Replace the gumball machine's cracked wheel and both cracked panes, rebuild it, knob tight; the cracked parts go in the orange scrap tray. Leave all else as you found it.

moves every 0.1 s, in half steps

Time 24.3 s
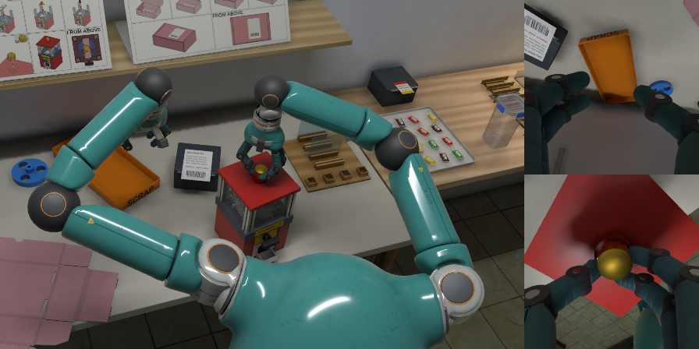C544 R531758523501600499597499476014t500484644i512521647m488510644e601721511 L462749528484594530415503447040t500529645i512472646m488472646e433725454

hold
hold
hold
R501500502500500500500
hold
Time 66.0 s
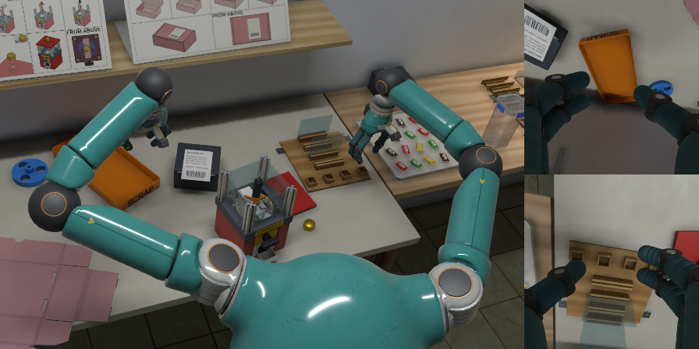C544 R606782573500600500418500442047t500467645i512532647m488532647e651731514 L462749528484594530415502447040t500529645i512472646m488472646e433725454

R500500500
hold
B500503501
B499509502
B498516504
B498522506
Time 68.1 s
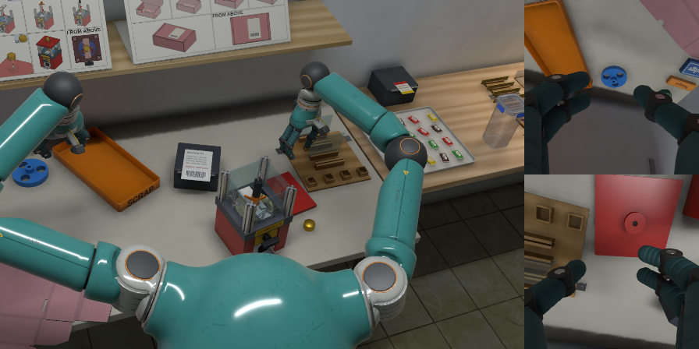C544 R560782571500600500422500437047t500467645i512532647m488532647e608731516 L420749516482594529419502441040t500529645i512472646m488472646e395725441

hold
L504500503
L514500508498500497500
L529500518498502492500
L545502528496502489500
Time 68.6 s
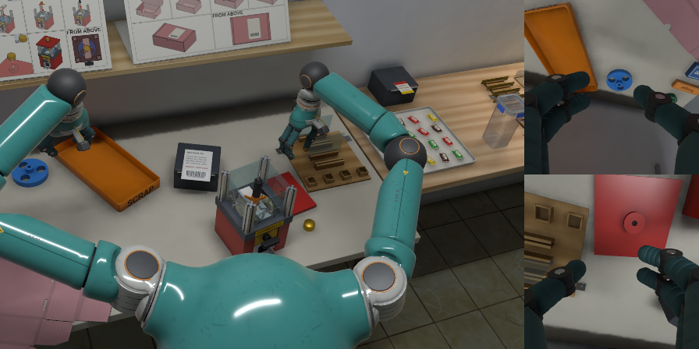C544 R560782571500600500422500437047t500467645i512532647m488532647e608731516 L424749519486595528419505442040t500529645i512472646m488472646e396725444

L562500534495504487500
L577498540494504485500e518492570
L590496539491504484500e528486578
L603490537488504486500e536484585
L610488533486504487500e547480588
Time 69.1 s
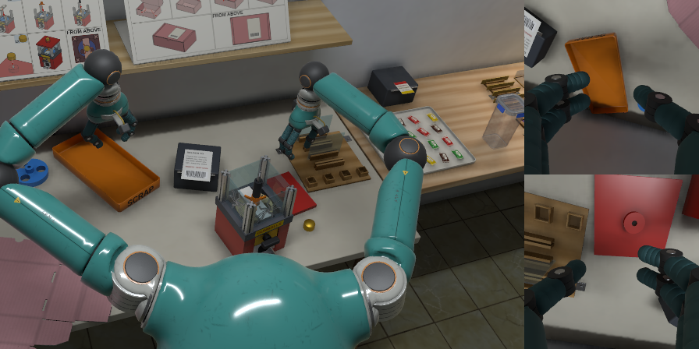C544 R560782571500600500422500437047t500467645i512532647m488532647e608731516 L448748529499598519418510444040t500529645i512472646m488472646e402723465

L615486525485504490500e555472582
L617486517487502493500e562470578
L615484509486502496500e567470570
L608486501486500499500e571468561
L597486497489500501500e568468549
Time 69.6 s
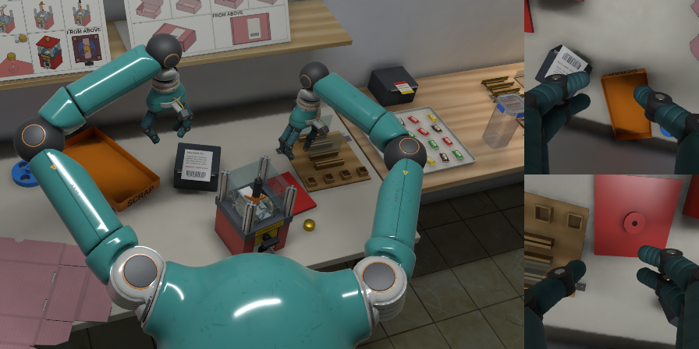C544 R560782571500600500422500437047t500467645i512532647m488532647e608731516 L479744531503600505418506444040t500529645i512472646m488472646e420715485

L586488494492500502500e563472538
L569490492493500504500e553478530
L552492491495500503500e544482521
L535496492497498502500e527488512
L518498495
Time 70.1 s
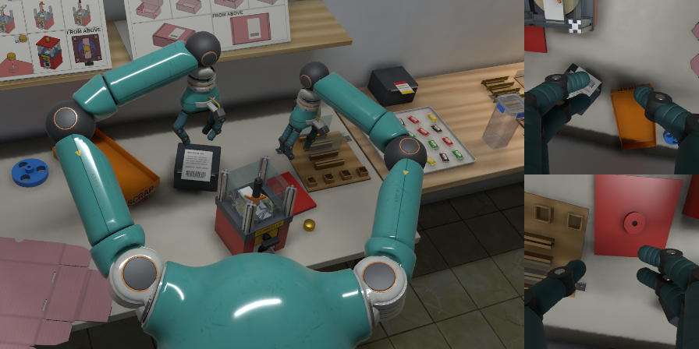C544 R560782571500600500422500437047t500467645i512532647m488532647e608731516 L494742529500600500418500443040t500529645i512472646m488472646e433709493

hold
hold
hold
L509506495t500494500i500506500m500506500
L520510487t500488500i500512500m500512500
L541518475501500497500
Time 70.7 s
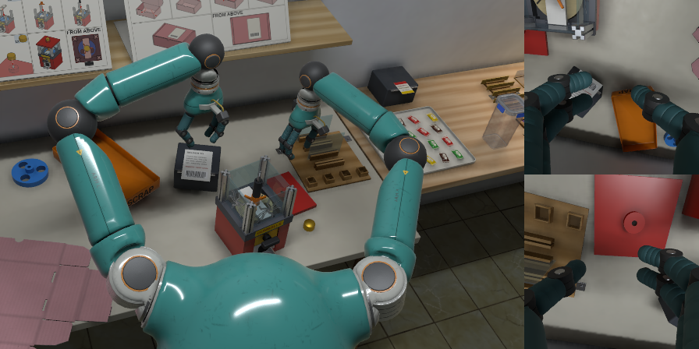C544 R560782571500600500422500437047t500467645i512532647m488532647e608731516 L496742528500600500418500443035t500527645i512474646m488474646e434709493

L560524464503502496500t500497499i500503499m500503499
L571530456503502496500t500487495i500510497m500510497
L577532453504500495500t500497499i500502499m500502499e531490510
L573532455503500494500t500487496i500510497m500510497
L563528458502500495500t500482491i500515494m500515494
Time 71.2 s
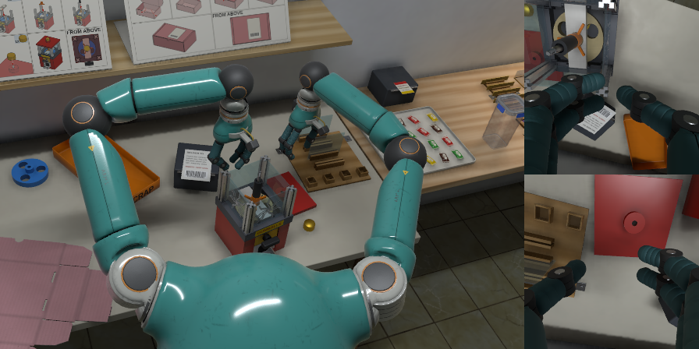C544 R560782571500600500422500437047t500467645i512532647m488532647e608731516 L515751516504600503418505444009t500513643i512486645m488486645e441707497

L545520470t500502501i500499501m500499501
L527512483501500497500t500497500i500503500m500503500
L514506492t500513507i500491505m500491505
Li500494503m500494503
hold
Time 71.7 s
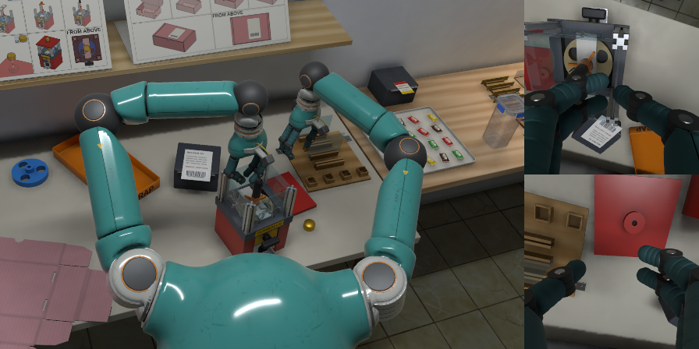C544 R560782571500600500422500437047t500467645i512532647m488532647e608731516 L522754511506600504418507443008t500512644i512488646m488488646e446707498

hold
L496508505t500501500
L492520507500502500500
L489536509500504500500
L488546511500506500500
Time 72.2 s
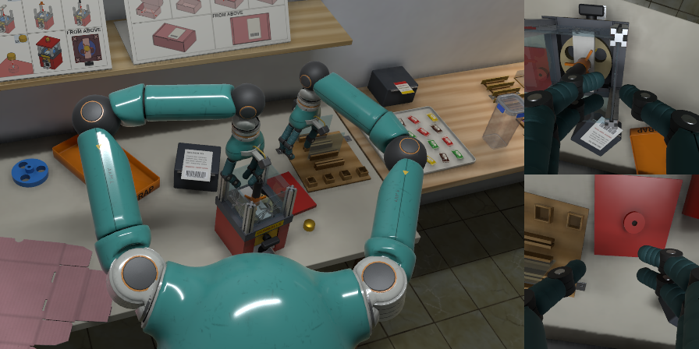C544 R560782571500600500422500437047t500467645i512532647m488532647e608731516 L521758513506600504417507445013t500516645i512485647m488485647e444710499

L491548509e489516504
L496544505e493514504
L498534501
L498526501
L500514500
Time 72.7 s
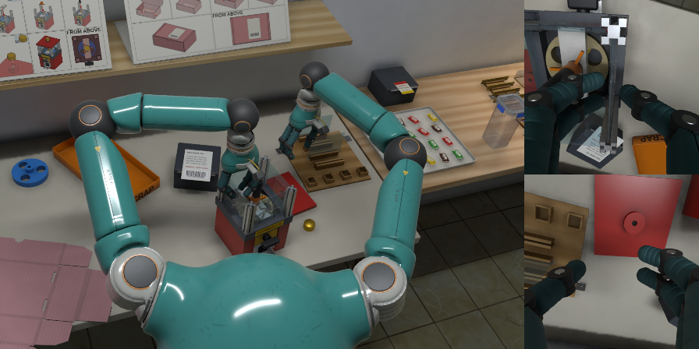C544 R560782571500600500422500437047t500467645i512532647m488532647e608731516 L520769514506600504416507446013t500516645i512485647m488485647e442714501

L500504500
hold
hold
Lt500495500i500505500m500505500
hold
Lt500495500i500505500m500505500
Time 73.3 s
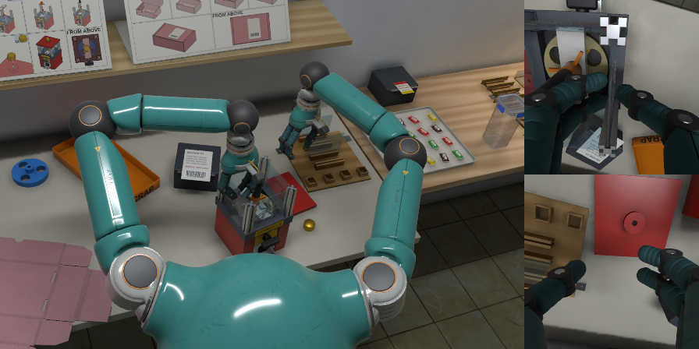C544 R560782571500600500422500437047t500467645i512532647m488532647e608731516 L520769514506600504416507446008t500513645i512488647m488488647e442715501

Lt500495500i500506500m500506500
Lt500495500i500505500m500505500
Lt500495500i500506500m500506500
Lt500497498i500503498m500503498
Lt500491495i500507496m500507496
Lt500485492i500511494m500511494
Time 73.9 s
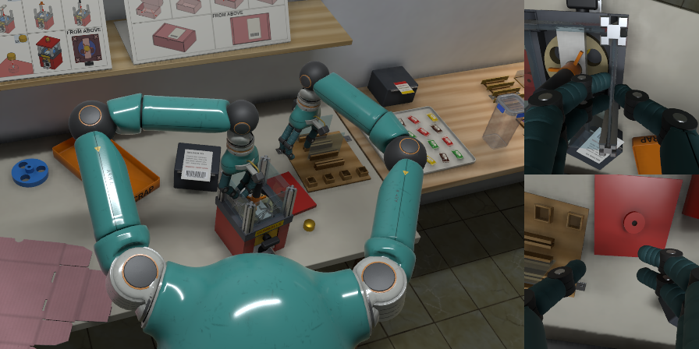C544 R560782571500600500422500437047t500467645i512532647m488532647e608731516 L520769514506600504416507446000t500508645i512493646m488493646e442715501

Lt500485492i500512494m500511494
Lm500512495
L500494500t500485493
L500480500
L500462500
L500444500
